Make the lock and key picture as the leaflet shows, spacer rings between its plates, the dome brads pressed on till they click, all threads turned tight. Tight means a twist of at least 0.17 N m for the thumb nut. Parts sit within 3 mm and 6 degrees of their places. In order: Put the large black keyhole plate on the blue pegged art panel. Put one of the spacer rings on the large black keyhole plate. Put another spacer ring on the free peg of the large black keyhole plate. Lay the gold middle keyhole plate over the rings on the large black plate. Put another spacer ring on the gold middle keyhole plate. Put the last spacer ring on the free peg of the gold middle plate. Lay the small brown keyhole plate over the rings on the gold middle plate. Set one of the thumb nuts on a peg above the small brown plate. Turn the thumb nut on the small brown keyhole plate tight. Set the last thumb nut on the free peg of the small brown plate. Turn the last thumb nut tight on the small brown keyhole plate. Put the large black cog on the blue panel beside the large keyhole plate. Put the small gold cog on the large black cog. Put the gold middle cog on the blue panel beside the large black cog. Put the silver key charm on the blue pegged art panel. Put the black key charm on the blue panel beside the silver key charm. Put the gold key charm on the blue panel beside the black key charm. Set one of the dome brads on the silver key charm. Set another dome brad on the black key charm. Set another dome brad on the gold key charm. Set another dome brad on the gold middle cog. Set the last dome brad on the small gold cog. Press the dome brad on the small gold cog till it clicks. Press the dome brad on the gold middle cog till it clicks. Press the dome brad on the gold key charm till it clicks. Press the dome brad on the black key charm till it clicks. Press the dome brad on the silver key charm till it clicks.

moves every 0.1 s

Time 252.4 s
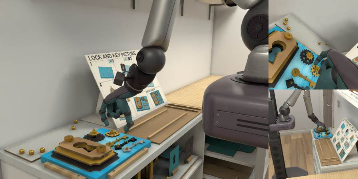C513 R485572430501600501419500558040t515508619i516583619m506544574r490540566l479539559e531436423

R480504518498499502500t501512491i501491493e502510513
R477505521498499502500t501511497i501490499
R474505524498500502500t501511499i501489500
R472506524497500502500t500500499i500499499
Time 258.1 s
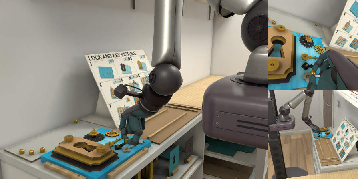C513 R494580417487599494455500589002t518534606i518558608m506544564r490542558l479541552e523450432

Rt500501500i500497499m500500501r500500501l500500501e498501500
Rm500500502r500499502
Rt500502499m500500503l500499502
Ri501497498
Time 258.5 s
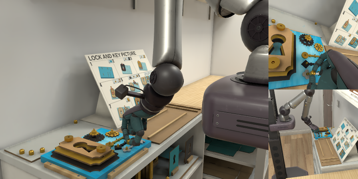C513 R495580417488599494456500590003t517533607i518558608m506544566r490542559l478541554e522450432

R500500500
R498502499499500501500
R497504497
R496504497499500502500
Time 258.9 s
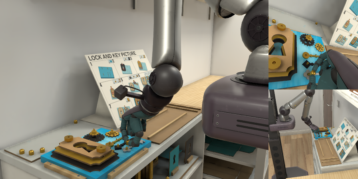C513 R494581416487599493456500590003t517533606i519558608m506544567r490541560l478540554e522451432

R496504497
R498504498
R499505499
R501505500
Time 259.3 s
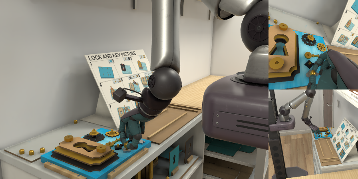C513 R493583416486599493456500590003t517533606i519558608m506544567r490541560l478540554e520453433

R501504500i500498499r500500501
R501503500t500501500i500499500r500500501
Rt500499500i500501500r500500499
R501501500t500496501i500503499r500500499
